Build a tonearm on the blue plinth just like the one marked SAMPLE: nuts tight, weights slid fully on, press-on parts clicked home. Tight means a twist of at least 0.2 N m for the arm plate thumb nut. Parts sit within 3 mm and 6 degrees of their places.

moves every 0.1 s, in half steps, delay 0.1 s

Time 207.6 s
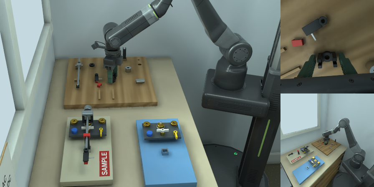C534 R475718599500600500529500596054e545597596

R504498503500500500460
R502498502500500500460
R502498500500500500460
hold
R502498500500500500460
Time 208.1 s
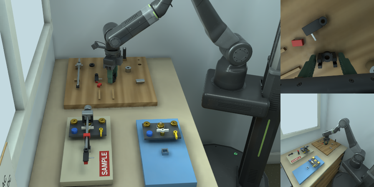C534 R475718599500600500529500596042e545597596

R502498500500500500490
R502498500500500502490
R502498500500500502490
hold
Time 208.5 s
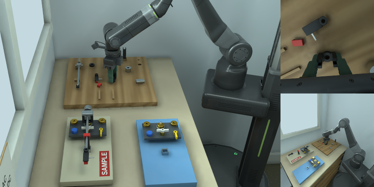C534 R475718599500600500529500596040e545597596

hold
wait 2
R505478497500502500500
R511460488500506500500
R524460462500514500500
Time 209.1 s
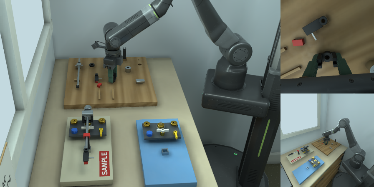C534 R476716599500600500530500595040e546596596

R538470434500524500500
R551478413500532500500
R558480402500536500500
R560482398500538500500
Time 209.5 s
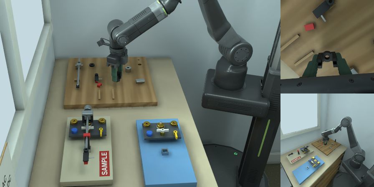C534 R483709586500600500545500589040e554591590

R561484396498538500500
R561482396498538500500
R560482398498538500500
R560482398498538500500
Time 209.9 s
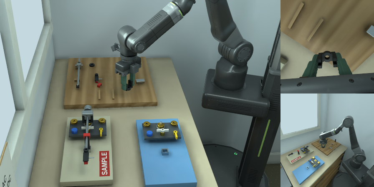C534 R496706563500600501569500573040e564587581

R560484398500538500500
R560482398500540500500
R558482398498540500500
R558482398498538500500
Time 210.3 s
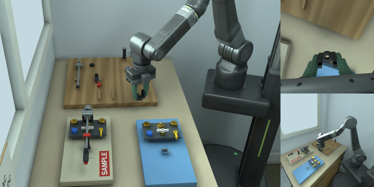C534 R510702537500600501589500546040e574585571

R558482398500538500500
R557484402500536502500
R553486411498534500500
R538488434498526500500
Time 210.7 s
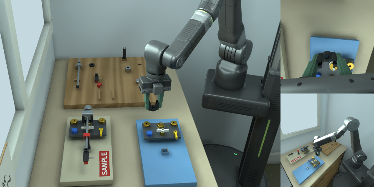C534 R521699518499600501597500523040e580586565

R525492458498516500500
R512496480498508500500
hold
R500498502500500500500
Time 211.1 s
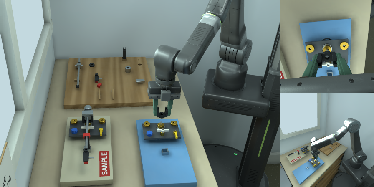C534 R527697507500600500600500509040e582587560

hold
R502500502
R502514502
R502526502
R500528502
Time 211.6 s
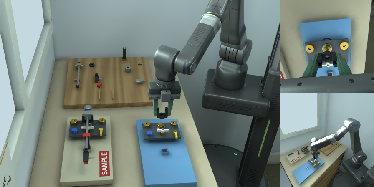C534 R527699507500600500600500509040e582588560

R502524502
R502518502
R502512502
R500512502
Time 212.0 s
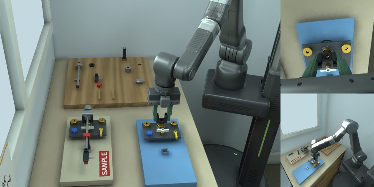C534 R527704507500600500600500509040e581589558

R500514500
hold
hold
R502500502
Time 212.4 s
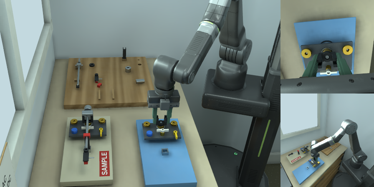C534 R527707507500600500600500509040e580590557

hold
R502500502500502500510
hold
R502500502500500500500
hold
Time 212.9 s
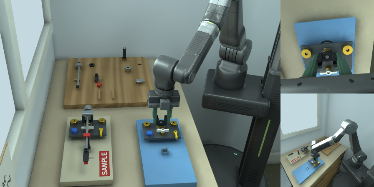C534 R527707507500600500600500509040e580590557

hold
hold
R500496502
R500478502
R500458502
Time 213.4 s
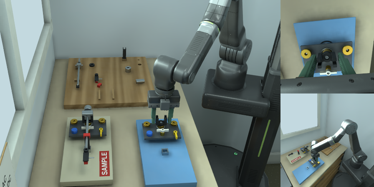C534 R527707507500600500600500509050e580590557

R502440502
R501430504
R499428512
R495434525
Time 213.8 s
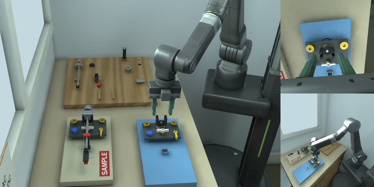C534 R527693508500600500600500509050e584585563

R487448552
R479466579500500500480
R472488602
R468504614500498500500
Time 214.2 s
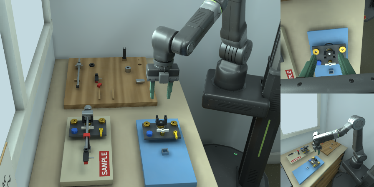C534 R524684518500600500600500509050e586581571

R467512620
R469514620
R471516621
R469514620502498500500
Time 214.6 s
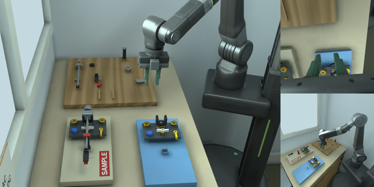C534 R517686543500600500600500510030e585578582

R467514620
R467516620
R468516622
R469514620500498500500
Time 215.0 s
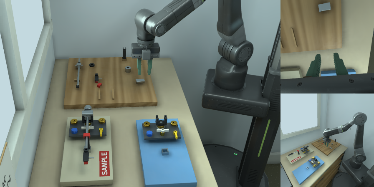C534 R509690572500600500599500511030e581577593

R469514620
R469514620
R469514620
R467514620
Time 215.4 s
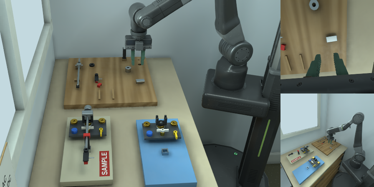C534 R503693595500600499599500512030e576578599

R467514620502498500500
R467516620
R467516620
R467516620
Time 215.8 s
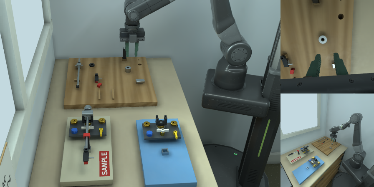C534 R496696621500600499599500512030e568581608

R470514614
R472512604502498500500
R480508577
R487506550
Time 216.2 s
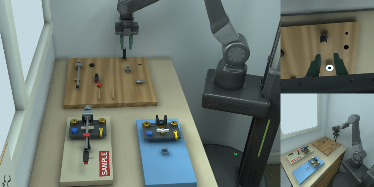C534 R489699646500600500599500513030e559586618

R495502523
hold
hold
hold
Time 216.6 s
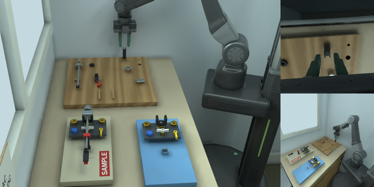C534 R487700653500600500599500513030e556588621

hold
R502506500500504500500
R502518502500506500500
R502532502
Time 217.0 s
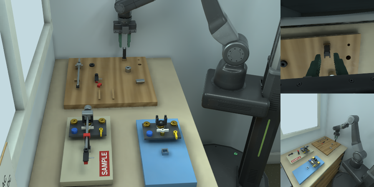C534 R487701653500600500599500512030e556588621

R502540500
R502538498
R502528498
R500514500
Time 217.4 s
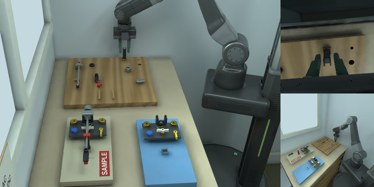C534 R487710653500600500599499511030e552591622

hold
hold
R502498498500500502470
hold
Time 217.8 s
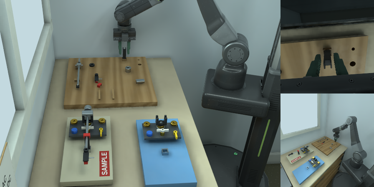C534 R487711653500600500599500511030e551592623

hold
R502498500
hold
hold
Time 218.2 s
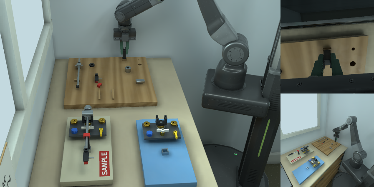C534 R487711653500600500599500511016e551592623

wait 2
R502478498
R503456495
R510448473
R515452446
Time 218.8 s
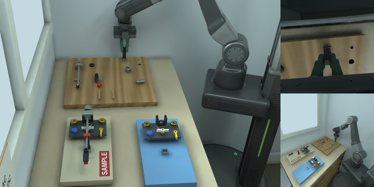C534 R487706652499600500599501511016e554590622

R522466413
R527480389
R530486378
R533486374
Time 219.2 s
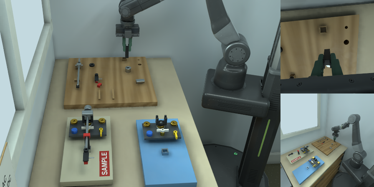C534 R491699635499600501599501511016e562584613

R533486374
R532486376498502500500
R532486376
R532486376
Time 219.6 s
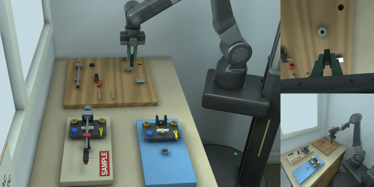C534 R498696608500600501599500510016e570580602

R532486376
R532486376
R532486376
R532486376
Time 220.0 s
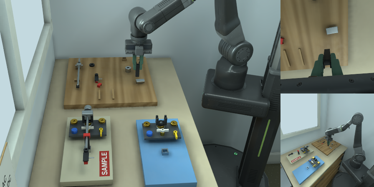C534 R505693581500600501600500510016e577578593

R530486376
R532486376
R530486376
R530486376
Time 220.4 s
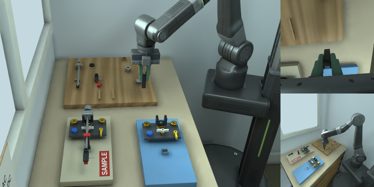C534 R511690553500600500600500510016e581579584

R530486376
R532488376500500500500
R532488376
R530486376
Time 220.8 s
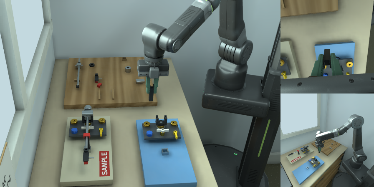C534 R518688526500600501600500510016e582582573

R530486376
R530488378
R531494380
R529504390
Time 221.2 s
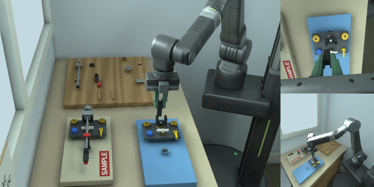C534 R524685499500600501600500510016e583588559

R522536417
R513564448
R505566477
R501548496
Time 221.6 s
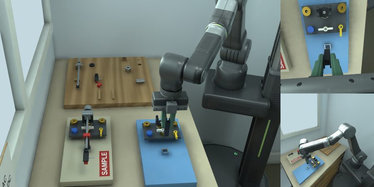C534 R529692480500600501600500510016e582597546

R502524502
R502508502
hold
R500498502
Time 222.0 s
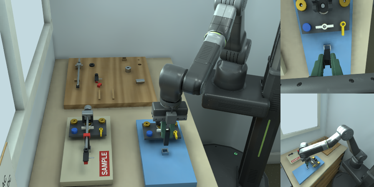C534 R529699479500600500600500510016e581599543

hold
hold
R499498504
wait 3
R502514500
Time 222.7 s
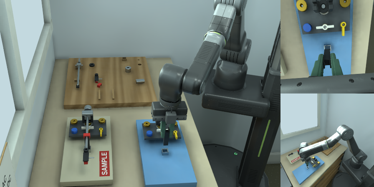C534 R529699479500600500600500510016e581599544

R502530500
R502532500
R502524502
R500518502
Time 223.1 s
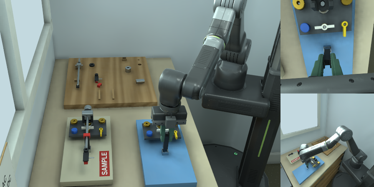C534 R529705479500600501600500510016e580601541

R500516502
R500516502
R500516502500502502500
R500510502
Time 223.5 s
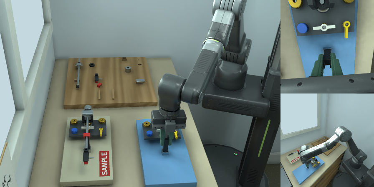C534 R529709479500600501600500510016e580603540

hold
hold
R500500502500500500511
hold
hold
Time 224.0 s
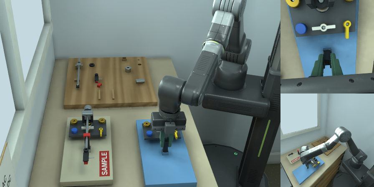C534 R529710479500600500600500509016e580603540

hold
hold
hold
R502486502
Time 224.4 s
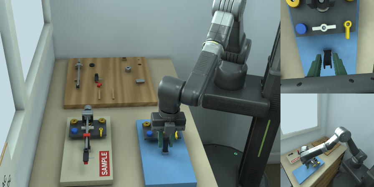C534 R529710479500600501600500509027e580603540

R502466502
R502446502
R502430500
R497426505
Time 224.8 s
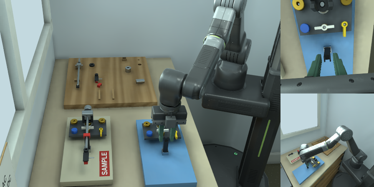C534 R529702479500600500600500509027e581600542

R493426513
R479436530
R462450555
R446474581500500500497
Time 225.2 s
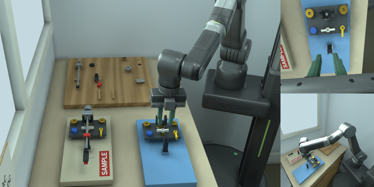C534 R526687483499600500600501509027e582595548

R435500597
R429514604
R428518608500498500500
R428518608
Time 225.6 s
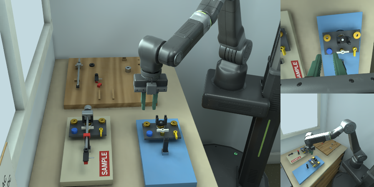C534 R512687504500600500600500509024e577591558

R429518606
R429518606
R428518608
R428518608
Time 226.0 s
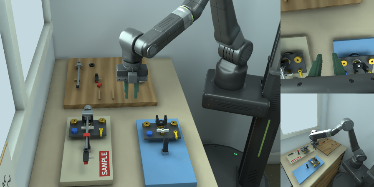C534 R494692530500600500600500510024e567590569

R429518606
R429516606
R429516606
R429518606
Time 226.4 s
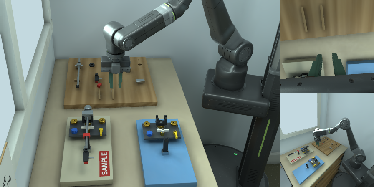C534 R480696550500600500599500510024e559592575

R429518606
R429518606500498500500
R429516606
R431516606
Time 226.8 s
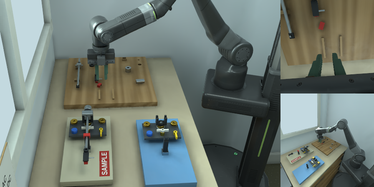C534 R464700573500600499599500511024e547598584

R431516606
R431518606
R429518606
R431518604
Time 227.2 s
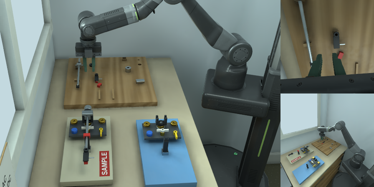C534 R446705599500600499599500511024e532610596

R434516599
R446512583
R463508560
R478504534
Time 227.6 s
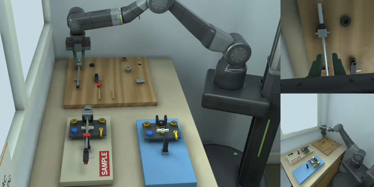C534 R435708616500600499599500511024e524621603

hold
hold
hold
hold
